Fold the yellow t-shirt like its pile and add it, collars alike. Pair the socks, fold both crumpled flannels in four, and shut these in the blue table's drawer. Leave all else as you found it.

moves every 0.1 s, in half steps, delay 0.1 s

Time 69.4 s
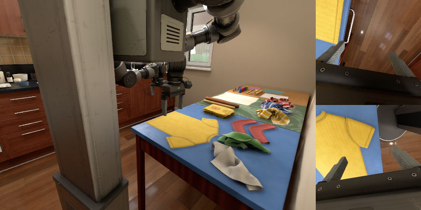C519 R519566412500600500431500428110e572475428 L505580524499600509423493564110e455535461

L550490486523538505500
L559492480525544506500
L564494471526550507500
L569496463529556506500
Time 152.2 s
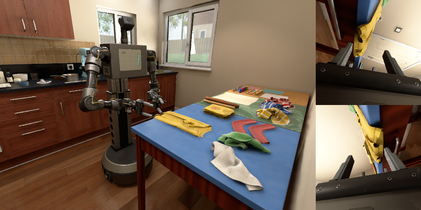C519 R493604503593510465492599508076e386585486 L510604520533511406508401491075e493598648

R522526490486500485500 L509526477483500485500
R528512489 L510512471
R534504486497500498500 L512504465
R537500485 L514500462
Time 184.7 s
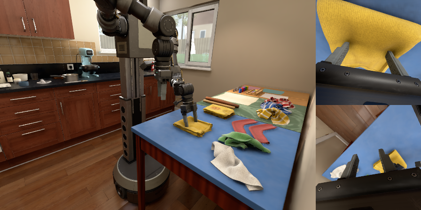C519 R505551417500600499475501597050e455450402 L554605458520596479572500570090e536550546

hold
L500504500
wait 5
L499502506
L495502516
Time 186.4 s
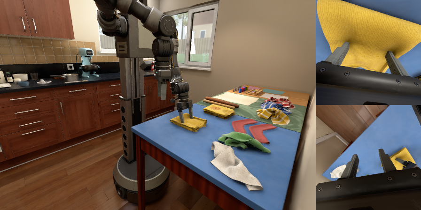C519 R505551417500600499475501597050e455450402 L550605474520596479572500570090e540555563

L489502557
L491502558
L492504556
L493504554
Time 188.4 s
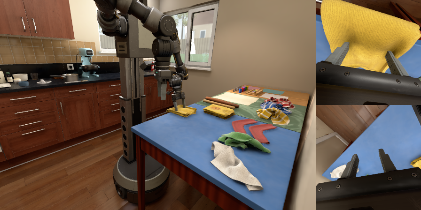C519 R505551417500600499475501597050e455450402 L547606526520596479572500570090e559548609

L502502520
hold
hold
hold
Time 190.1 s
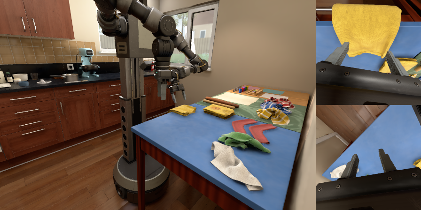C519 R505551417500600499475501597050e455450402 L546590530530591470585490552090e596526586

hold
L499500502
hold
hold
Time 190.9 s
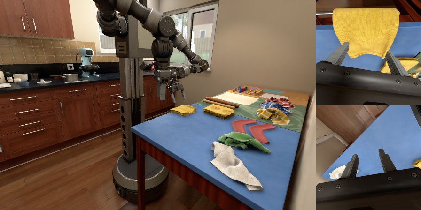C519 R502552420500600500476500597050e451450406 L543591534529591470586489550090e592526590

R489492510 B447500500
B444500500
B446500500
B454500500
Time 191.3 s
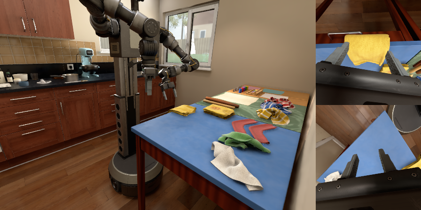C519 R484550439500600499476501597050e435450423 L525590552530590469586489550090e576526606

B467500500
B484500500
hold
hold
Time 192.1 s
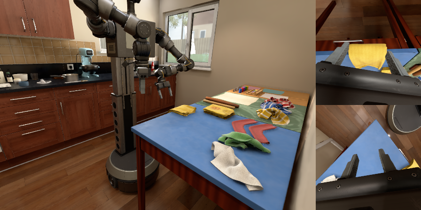C519 R479551444500600500476500597050e429450429 L520590558530591470586489550090e570526612

hold
hold
hold
hold
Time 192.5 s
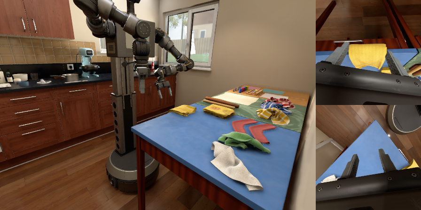C519 R479551444500600500476500597050e429450429 L520590557530591470586489550090e570526612

hold
Le491510518
Le477522542
Le465530558
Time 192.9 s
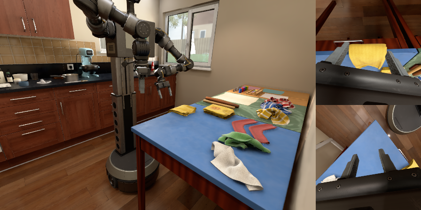C519 R479551444500600500476500597050e429450429 L520590558530591470586489550090e568528616

Le457532560
Le454532556
Le450534552
Le446534547
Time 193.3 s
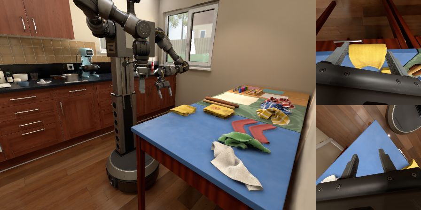C519 R479551444500600500476500597050e429450429 L520590558529591470586489550090e559534628

Le442532542
Le439532538
Le434532535
Le430534530
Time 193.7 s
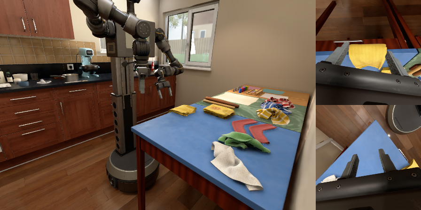C519 R479551444500600500476500597050e429450429 L520590558529591470586489550090e547540636

Le426532525
Le422532521
Le418532516
Le412530510
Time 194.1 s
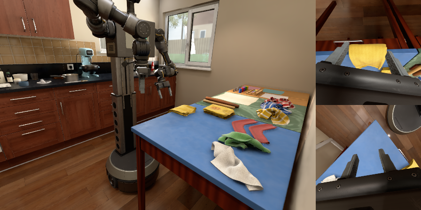C519 R479551444500600500476500597050e429450429 L520590558529591470586489550090e532547641

Le409530503
Le404528496
Le404526489
Le403522479
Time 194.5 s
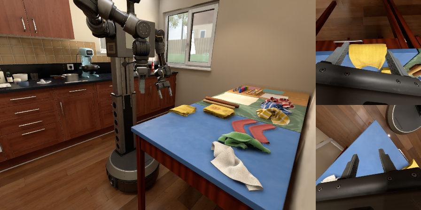C519 R479551444500600500476500597050e429450429 L520590558529591469586489550090e514552641

Le403520471
Le425514473
hold
hold
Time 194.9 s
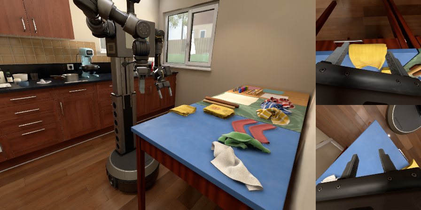C519 R479551444500600500476500597050e429450429 L520590558529591469586489550090e500555637

hold
hold
L498500499
L492502498501504503500
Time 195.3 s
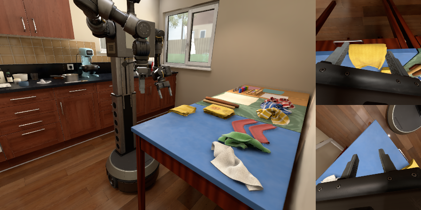C519 R479551444500600500476500597050e429450429 L520590558530591470586489550090e500555636

L481506496501508505500
L474512493501512510500
L464514490501516514500
L455516485500520516500e482498506
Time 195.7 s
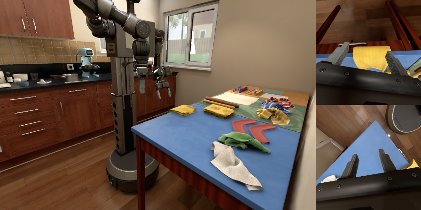C519 R479551444500600500476500597050e429450429 L515592556522592469590494544090e497555637

L446516481498522520500e483498509
L442514476493526519500e483496509
L435512472489530522500e471496508
L435508465486532519500e469496509
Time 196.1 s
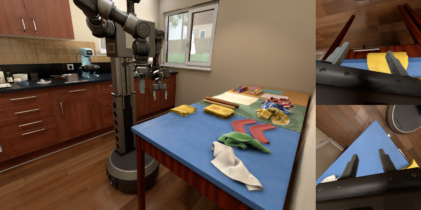C519 R479551444500600500476500597050e429450429 L504595552504593463596507527090e493554638

L435504461480532518500e465492512
L441500455472532516500e462492512
L449496453468530511500e459492513
L458492449462528505500e458488512
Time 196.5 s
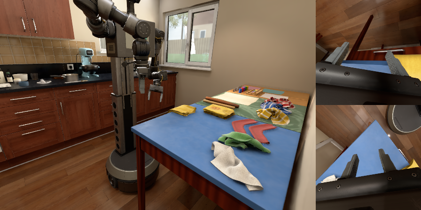C519 R479551444500600500476500597050e429450429 L492596543485585450598520504090e486553640

L470490449459524498500
L484488448455520489500
L500488453454514479500
L515492460457508471500
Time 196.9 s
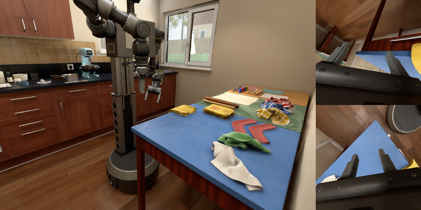C519 R479551444500600500476500597050e429450429 L488594534480569431598513485090e477550642

L529494468459504463500
L539496479462500454500
L549502492469494446500
L555506505477490442500e453478511
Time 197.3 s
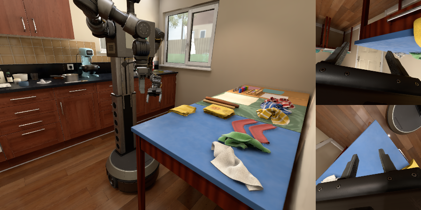C519 R479551444500600500476500597050e429450429 L495593529496553416597481484090e468547644

L560508517484486437500e458478512
L560510529491486434500e459478510
L560514541501484433500e458478507
L554514549507484434500e460478504
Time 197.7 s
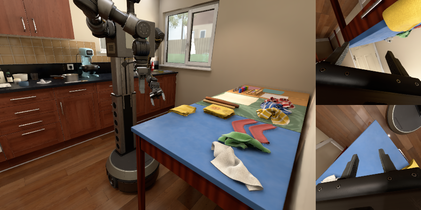C519 R479551444500600500476500597050e429450429 L507595534525543413580441494090e461543646

L548512555513484436500
L542510558517484440500
L536508557521486445500
L529508557523488451500
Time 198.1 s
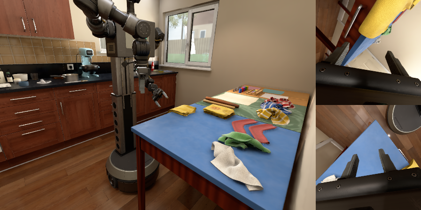C519 R479551444500600500476500597050e429450429 L515598544549536421551414492090e454539646

L524504552521490457500
L519504546520490463500
L514502539518492471500
L510500530515494479500
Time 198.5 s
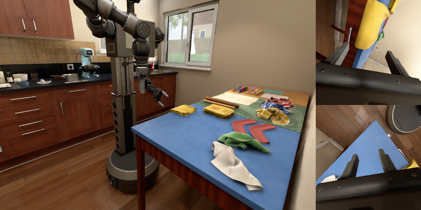C519 R479551444500600500476500597050e429450429 L519598554563532429528406482090e451537647

L506500520511496486500
L503500511505496491500
hold
hold
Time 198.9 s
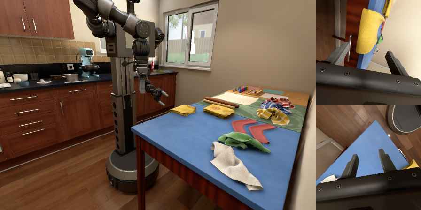C519 R479551444500600500476500597050e429450429 L520598556566531432522405478090e449536647

hold
L506510494498500496510
L512520488492502493500
L519532481487502487500
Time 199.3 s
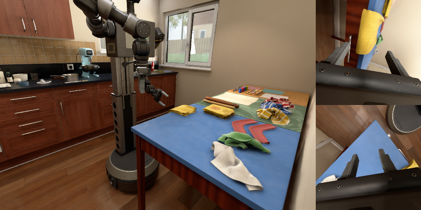C519 R479551444500600500476500597050e429450429 L521600555567528431519404480100e451538645

L523538477484500483500
L528538473483500482500
L530532469483500482500
L531520468483500485500
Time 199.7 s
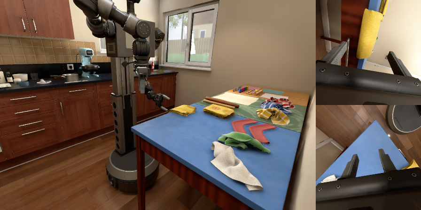C519 R479551444500600500476500597050e429450429 L526607550569512429508401491100e460546637

L531510468487500487500
L534502467
L536500463
L537500462500500500500
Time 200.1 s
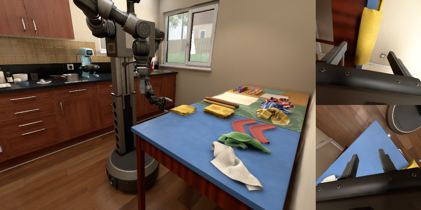C519 R479551444500600500476500597050e429450429 L532608544569504428502400497100e466551629

L537500462
L536500463
L531500468
L524500475
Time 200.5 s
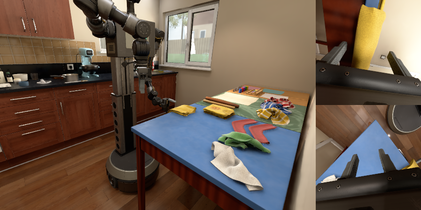C519 R479551444500600500476500597050e429450429 L539608536569503428502400497100e471553624

L518500483
L511498490
hold
L500500500
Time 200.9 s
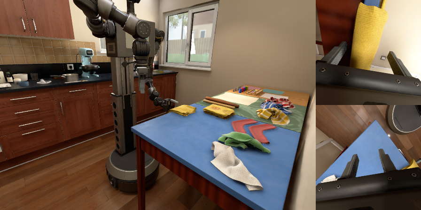C519 R479551444500600500476500597050e429450429 L542608534569503428502400497100e473554622

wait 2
L500500500500500500460
L500498500500500500460
L500498500500500500460
L499498502500500500460
L499498502500500500460
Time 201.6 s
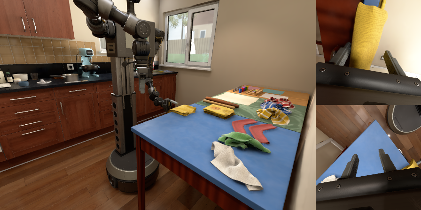C519 R479551444500600500476500597050e429450429 L542608534569503428502400497066e473554622

L499496502500500500460
L500496500500500500460
L500496500500500500490
L500498500500500500492
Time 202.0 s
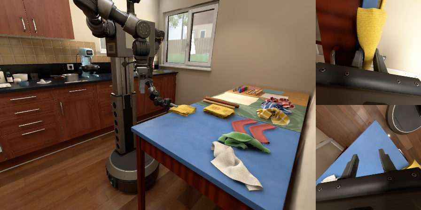C519 R479551444500600500476500597050e429450429 L542607534569504428502400497010e472554623

L500498500
L500498500500500500493
L500496500500500500493
hold
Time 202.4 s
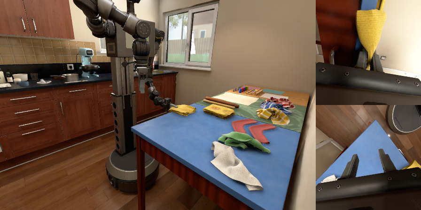C519 R479551444500600500476500597050e429450429 L542607534569504428502400497009e472554623

hold
hold
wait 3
Le521504512
Le537508520
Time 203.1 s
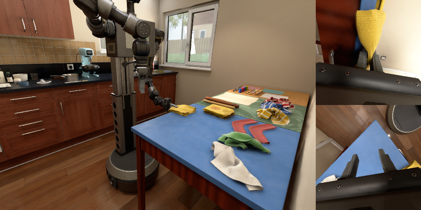C519 R479551444500600500476500597050e429450429 L542607534570504428502400497009e473554624

Le549508520
Le547508515
Le549508508
Le549508504
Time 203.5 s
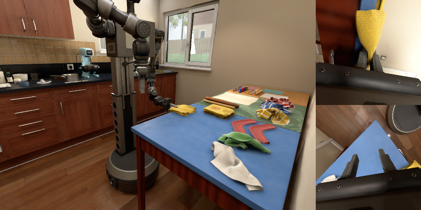C519 R479551444500600500476500597050e429450429 L542607534569504428502400497009e483556627

Le549506500
Le550506495
L500500500e552506492
Le549506488
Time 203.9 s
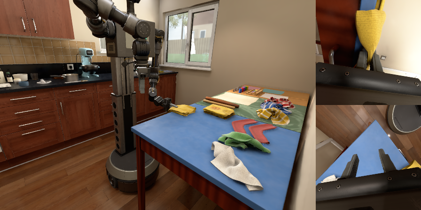C519 R479551444500600500476500597050e429450429 L542607534569504428502400497009e492557627

L500496500502500501500e546502493
L503482499504500505500e538498514
L505466499508500510500e537492536
L505450499513500513500e541488553
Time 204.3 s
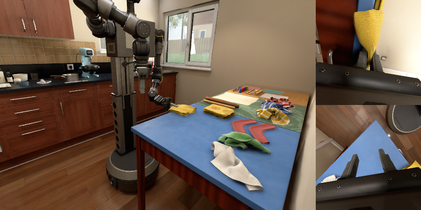C519 R479551444500600500476500597050e429450429 L542604534569508428506400494009e501556629

L510440499517500518500
L517438499521500520500
L525438497522500522500
L533440496522500522500
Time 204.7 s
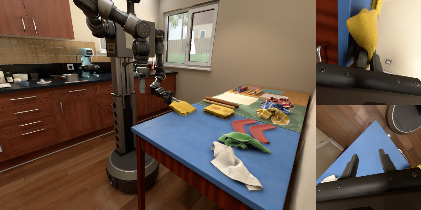C519 R479551444500600500476500597050e429450429 L545592534567526431518404481009e509553638

L537442497523500523500
L542446497524500522500
L543446498523502521500
L546446497517502518500
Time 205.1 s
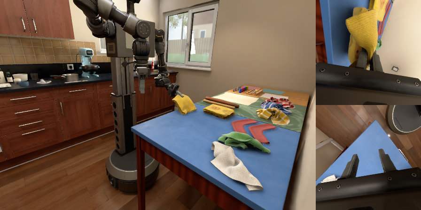C519 R479551444500600500476500597050e429450429 L553581533562547437532412466009e518551639

L548446498512500514500
L552446499512498512500
L554446500512500512500e567482482
L554450500512500512500e581474486
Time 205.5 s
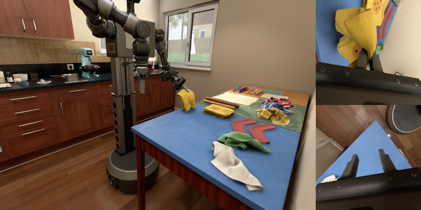C519 R479551444500600500476500597050e429450429 L562571533557557441540418459009e529549637

L552454499509498512500
L545460495503494514500
L538466495499490513500
L524474496496490514500e567452517
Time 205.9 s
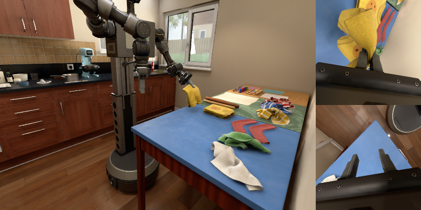C519 R479551444500600500476500597050e429450429 L572563532554564445548423458008e545542636

L514480497494490513500e552458518
L508484495494492510500
L505488496494492510500
L505490496494492510500e484520476
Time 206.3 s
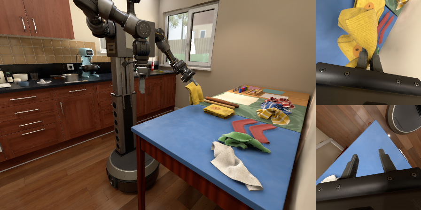C519 R479551444500600500476500597050e429450429 L575559531553565446556425464008e551537637

L507490497493492512500e481526458
L510494503494490513500e486528438
L513496506494488513500e496522425
L514498504495488511500e509508424
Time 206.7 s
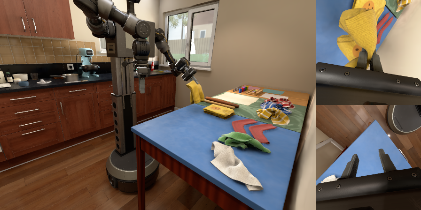C519 R479551444500600500476500597050e429450429 L577556531552566446563428471008e549542628

L514494497493486515500e566464437
L518490494491482518500e618410464
L526490499489478522500e623392483
L528496500488476523500e584414492
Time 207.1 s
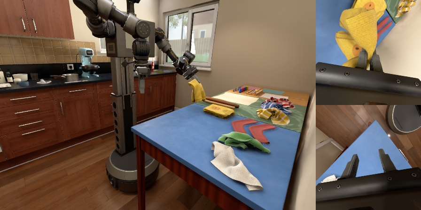C519 R479551444500600500476500597050e429450429 L580554530551568448572433484008e566529620

L524496498485476524500e547446496
L520494494484476523500e527462502
L518494494483476520500e520468505
L518494494481476519500e515476507
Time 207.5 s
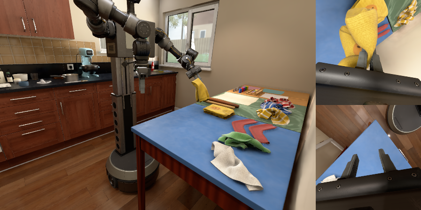C519 R479551444500600500476500597050e429450429 L585553530550570449583444503008e573521620

L518494494481474519500e508490502
L518496494481474519500e497498501
L518494494482476517500
L516494493482476517500
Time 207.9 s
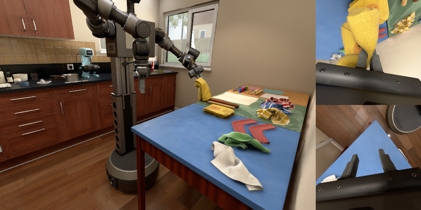C519 R479551444500600500476500597050e429450429 L588552528550570449587456524008e574520621

L516496493482474517500
L516496493481474519500
L516498493481474519500
L516498493482476517500
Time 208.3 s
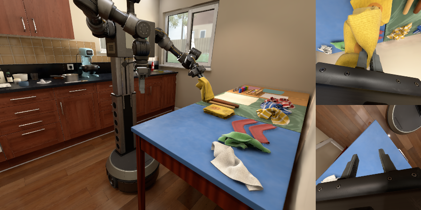C519 R479551444500600500476500597050e429450429 L591552527549571449585471543008e573521621

L517496491482476517500
L517498491482474517500
L517498491481474519500
L517498491481474519500
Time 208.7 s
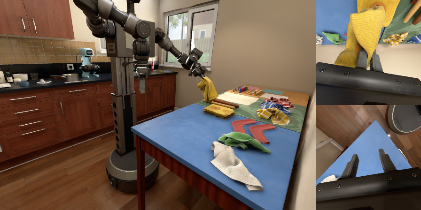C519 R479551444500600500476500597050e429450429 L595551525549571449579488560008e572522619

L519498493482474517500
L518500490482474517500
L518500490482474517500
L518500490481474519500
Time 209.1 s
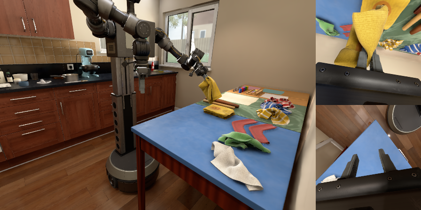C519 R479551444500600500476500597050e429450429 L598551523550571450568505573008e571524618

L518498490482474517500
L518500490482476517500
L519498488481476516500
L519500488481474516500
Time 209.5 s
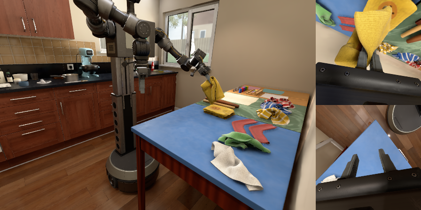C519 R479551444500600500476500597050e429450429 L602551521549571449553522582008e570526616

L519498488481474519500
L520498486481474519500
L522498487482474517500
L520500486482474517500
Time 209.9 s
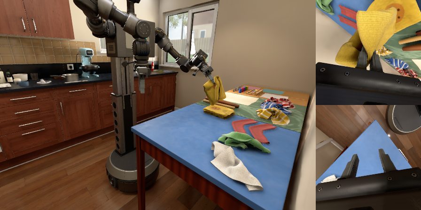C519 R479551444500600500476500597050e429450429 L606551519550571450534538586008e568528613

L520500486482476517500
L521498485482476517500
L521498485482474517500
L523498486481474516500
